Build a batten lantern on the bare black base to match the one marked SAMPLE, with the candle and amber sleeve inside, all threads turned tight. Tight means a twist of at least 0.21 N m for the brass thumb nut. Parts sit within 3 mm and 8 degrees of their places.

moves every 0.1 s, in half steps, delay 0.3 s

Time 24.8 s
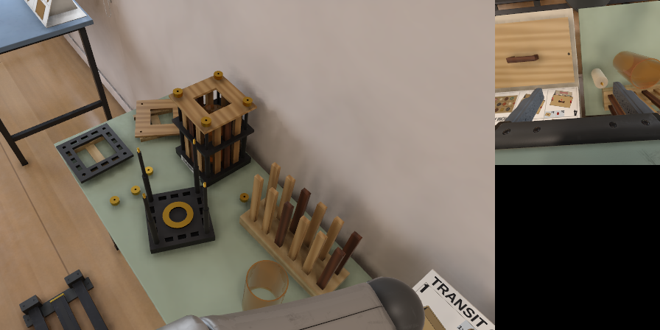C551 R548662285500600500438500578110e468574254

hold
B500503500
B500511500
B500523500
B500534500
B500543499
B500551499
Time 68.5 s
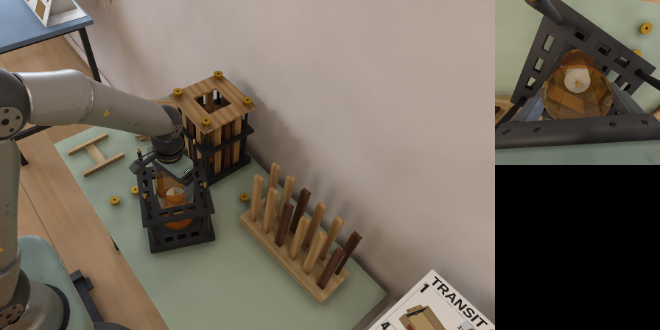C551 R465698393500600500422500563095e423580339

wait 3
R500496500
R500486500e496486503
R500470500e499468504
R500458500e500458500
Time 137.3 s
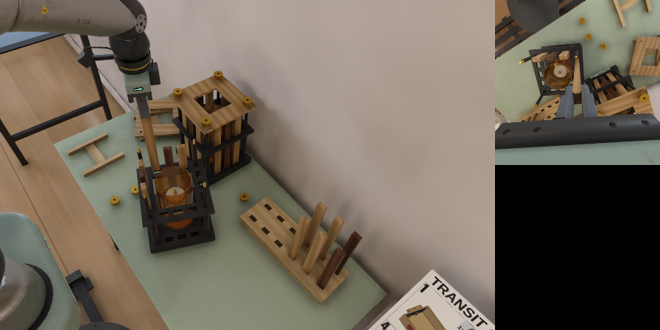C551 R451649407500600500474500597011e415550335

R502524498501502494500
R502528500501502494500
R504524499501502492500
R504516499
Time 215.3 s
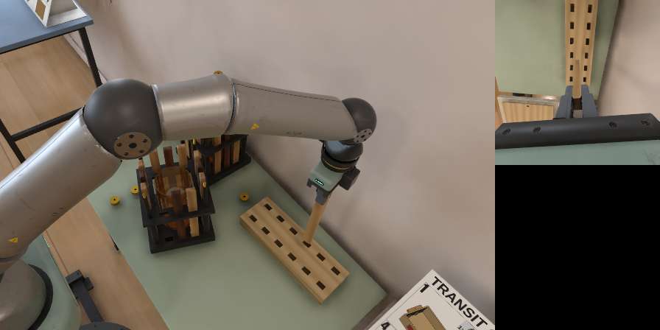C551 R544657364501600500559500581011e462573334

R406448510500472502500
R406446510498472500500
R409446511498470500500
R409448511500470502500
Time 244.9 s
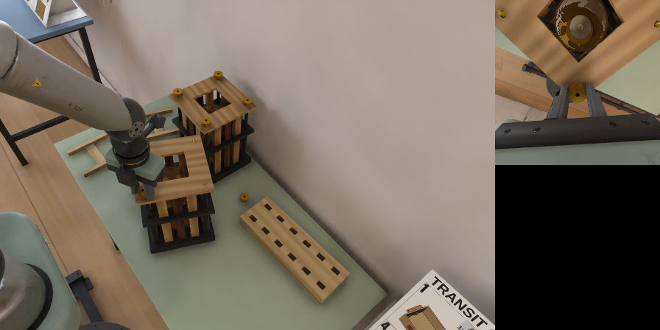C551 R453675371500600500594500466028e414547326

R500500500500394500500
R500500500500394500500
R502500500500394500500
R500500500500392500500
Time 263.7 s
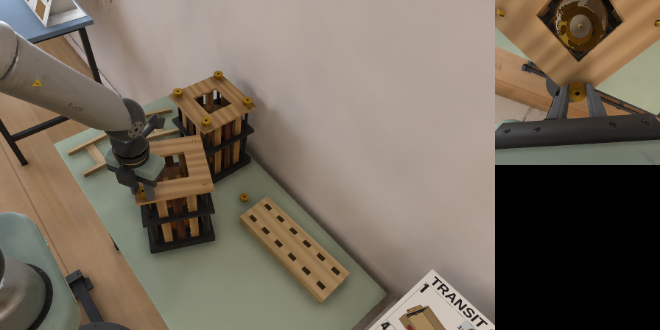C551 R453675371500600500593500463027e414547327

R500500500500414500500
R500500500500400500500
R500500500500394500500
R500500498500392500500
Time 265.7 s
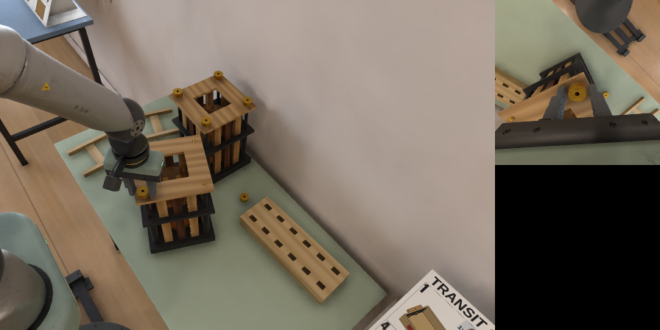C551 R453675371500600500400500491036e419548322

R500500500500392500500
R500500500500394500500
R500500500500394500500
R500500500500396500500e514502488
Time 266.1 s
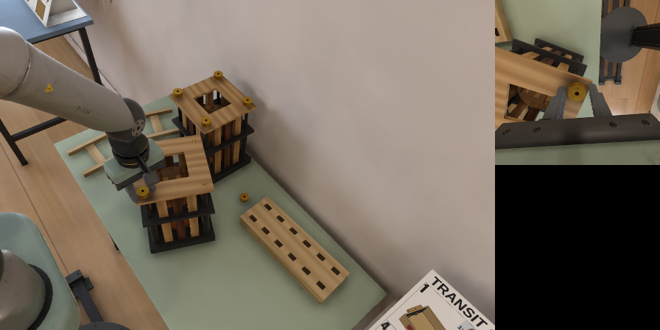C551 R453675371500600500440500420036e420548321

R500500500500408500500
R500500498500428500500
R500500500500460500500
R500500500500492500482
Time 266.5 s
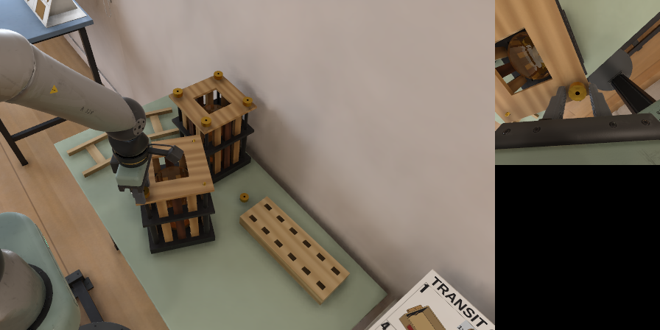C551 R453675371500600500515500401036e423548319

R500500500500528500500
R500500500500560500500
R500500500500584500500
R500500500500600500500
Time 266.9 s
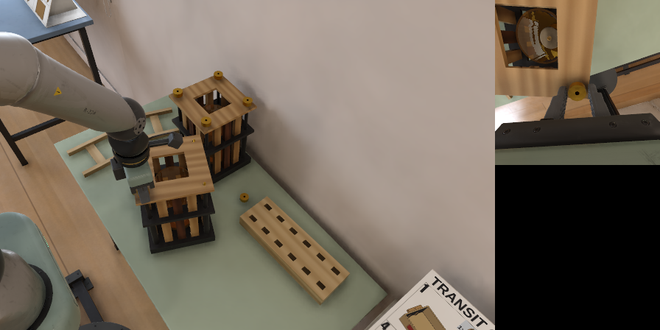C551 R453675371500600500536500407027e423548319

R500500500500606500500
R500500498500606498500
R500500498500606498500
R500500498500606500500
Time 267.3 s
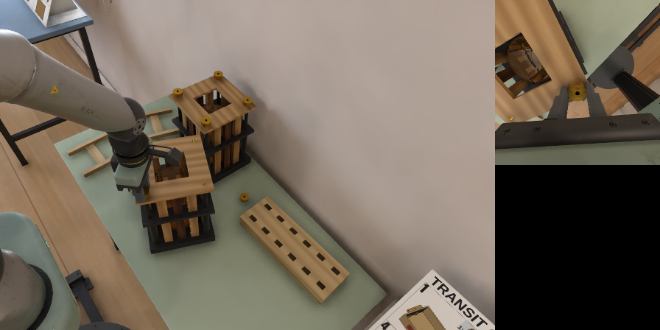C551 R453675371500600500470500405027e421548320

R500500498500606500500
R500500498500606500500
R500500498500604500500
R500500498500606500500
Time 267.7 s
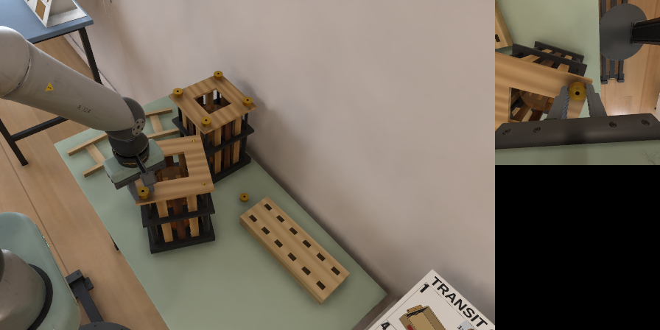C551 R453675371500600500410500457027e419548322

R500500498500606500500
R500500498500604500500
R500500498500590500500
R498500498500572500500
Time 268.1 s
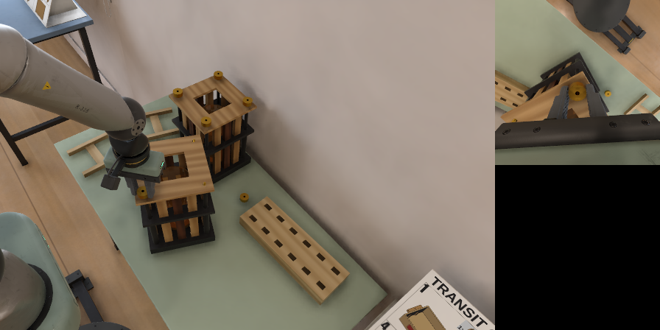C551 R453675371500600500407500537027e418548323

R498500498500542500500
hold
hold
R498500498500524500500
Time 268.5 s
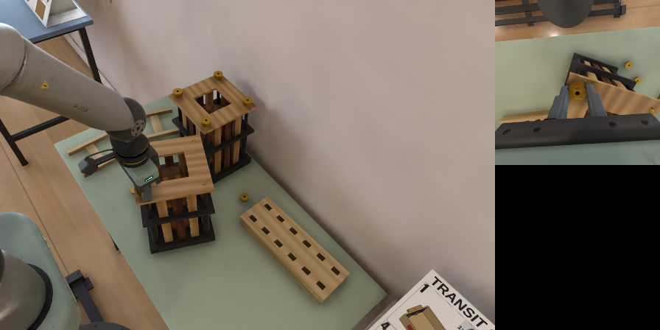C551 R453675371500600500446500584027e417547324

R498500498500548500500
R498500498500554500500
R498500498500556500500
R498500498500556500500
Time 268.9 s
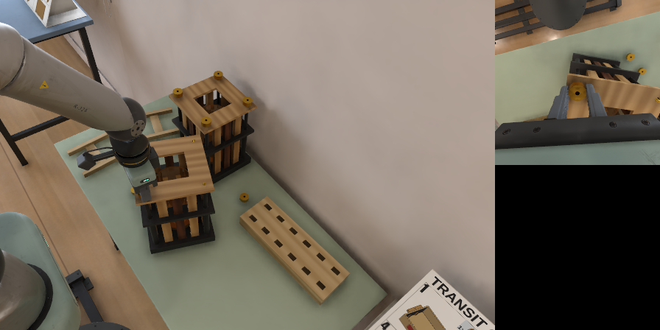C551 R453675371500600500460500592027e416547324

R498500498500556500500
R498500498500556500500
R498500498500556500500
R498500498500558500500
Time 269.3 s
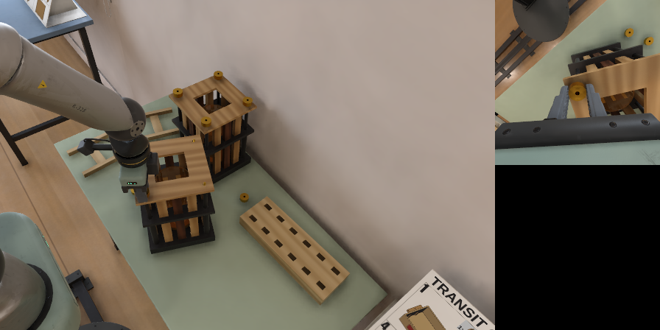C551 R453675371500600500502500600027e416547325

R498498500500558500500
R500498500500556500500
R500500498500556500500
R500500498500558500500
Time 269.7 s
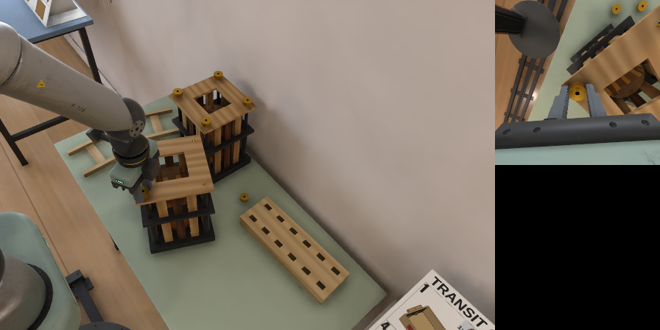C551 R453675371500600500544500590027e415547325

R500500498500558500500
R500500500500494500500
hold
hold
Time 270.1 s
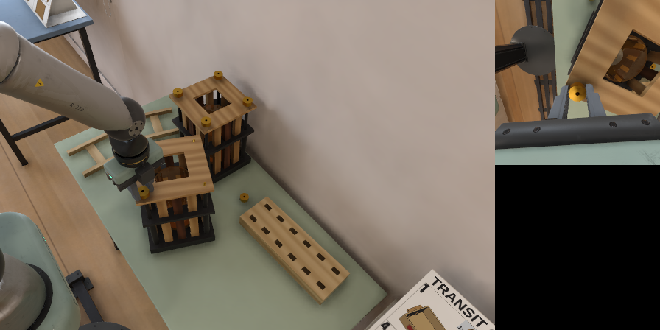C551 R453675371500600500578500563025e415547326

R500500500500498500500
hold
R500500500500500500500
R500500500500516500500
R500500500500538500500
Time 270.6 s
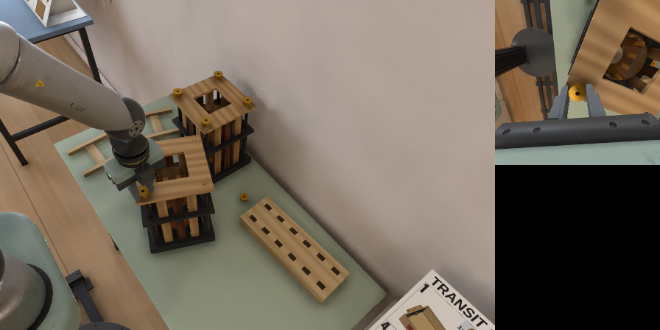C551 R453675371500600500573500568025e415547326

R500500500500550500500
R500500500500554500500
R500500500500556500500
R500500500500556500500
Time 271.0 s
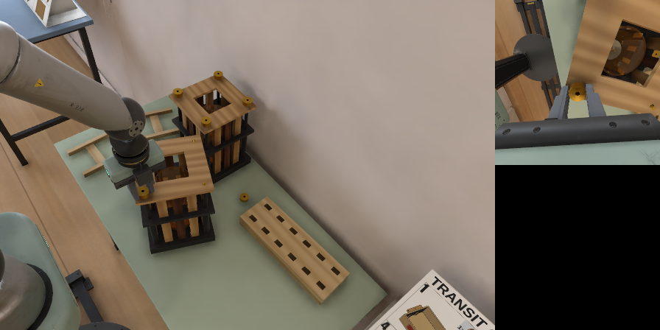C551 R453675371500600500586500551025e415547326

R500500500500554500500
R500500498500552500511
R500500498500536500500
R500500500500516500500
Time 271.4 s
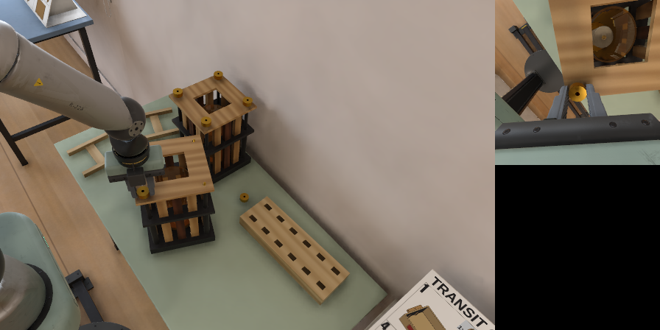C551 R453675371500600500599500514027e414547326

hold
hold
hold
hold
